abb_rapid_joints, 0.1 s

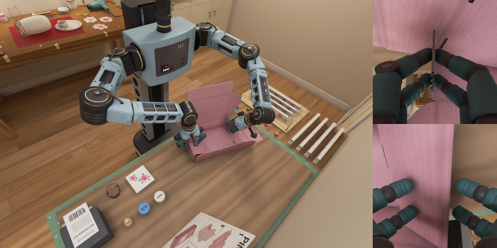R joints 100 47 -113 118 -91 64 1, 418 -124 63, 5 15 -99, -36 -92 -15, 42, tips 19 -29 114, 19 29 113, -19 29 112, -19 -29 114. L joints 92 13 -117 56 -54 96 -55, 467 115 56, -54 2 -84, -4 -100 0, 0, tips 18 4 130, 19 -8 131, -19 -9 131, -19 3 129. Torso joints 617. Base. Camera 741 -487 782, -45 45 -77, 65 76 6
T_ROB_R: MoveAbsJ [100.3,47.0,-113.1,117.6,-90.8,64.0,0.6], vmax, fine, tool0;
T_ROB_R: g_MoveTo 41.8;
T_ROB_R: Set_thumb [18.6,-29.3,113.5];
T_ROB_R: Set_index [18.6,28.7,112.6];
T_ROB_R: Set_middle [-18.6,28.6,112.5];
T_ROB_R: Set_ring [-18.6,-29.3,113.9];
T_ROB_L: MoveAbsJ [91.8,12.8,-116.5,55.6,-54.0,96.0,-55.1], vmax, fine, tool0;
T_ROB_L: g_MoveTo 0.0;
T_ROB_L: Set_thumb [17.8,4.0,130.0];
T_ROB_L: Set_index [18.6,-8.0,130.6];
T_ROB_L: Set_middle [-18.6,-9.4,130.9];
T_ROB_L: Set_ring [-18.6,2.7,128.6];
Set_torso [616.8];
Set_base [0.0,0.0,0.0];

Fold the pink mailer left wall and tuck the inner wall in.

T_ROB_R: MoveAbsJ [100.4,47.0,-113.0,117.4,-90.7,64.2,0.4], vmax, fine, tool0;
T_ROB_R: g_MoveTo 48.8;
T_ROB_R: Set_thumb [18.5,-32.9,116.4];
T_ROB_R: Set_index [18.6,35.7,115.6];
T_ROB_R: Set_middle [-18.6,35.6,115.5];
T_ROB_R: Set_ring [-18.6,-39.3,105.9];
T_ROB_L: MoveAbsJ [91.8,13.1,-116.6,56.0,-54.1,95.5,-54.7], vmax, fine, tool0;
T_ROB_L: Set_thumb [18.2,-23.1,111.0];
T_ROB_L: Set_index [18.6,31.8,96.7];
T_ROB_L: Set_middle [-17.6,28.9,105.0];
T_ROB_L: Set_ring [-17.6,-30.9,98.2];
